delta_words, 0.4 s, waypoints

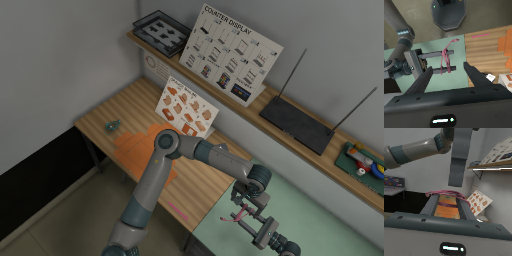R 314 1066 328, -77 0 64, 64 1 77, 52. L 327 1010 326, 9 99 -5, -74 10 67, 100. Base. Camera 2308, 9 82 57, 99 -11 0

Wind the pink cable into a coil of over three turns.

R near 1 tipaway 0 open 1 L right 12 down 38 near 10 tipaway 3 ccw 2 tipleft 5 B500499499
